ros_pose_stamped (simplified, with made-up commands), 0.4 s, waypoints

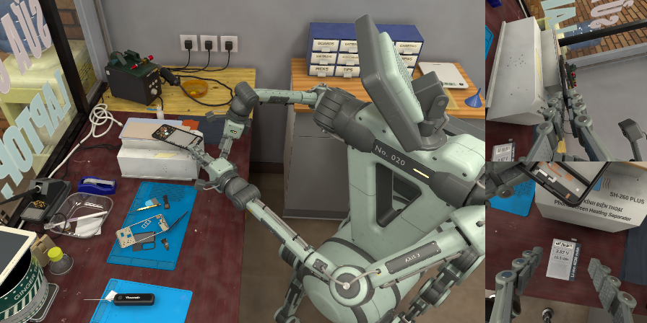R 215 -518 68, 23 -23 -95, -71 -70 0, 74. L 317 -521 139, -4 -100 0, 0 0 100, 6. Camera 790 231 910, -49 -55 -68, -75 66 0
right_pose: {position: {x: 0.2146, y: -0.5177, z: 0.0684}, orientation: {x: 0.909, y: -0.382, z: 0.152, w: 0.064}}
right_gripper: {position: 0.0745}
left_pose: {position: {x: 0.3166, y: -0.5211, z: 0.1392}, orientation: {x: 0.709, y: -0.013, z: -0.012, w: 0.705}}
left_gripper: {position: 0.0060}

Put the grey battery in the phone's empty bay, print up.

right_pose: {position: {x: 0.2146, y: -0.5182, z: 0.0140}, orientation: {x: 0.911, y: -0.379, z: 0.152, w: 0.063}}
left_pose: {position: {x: 0.3166, y: -0.5209, z: 0.1397}, orientation: {x: 0.707, y: -0.014, z: -0.012, w: 0.707}}
left_gripper: {position: 0.0005}
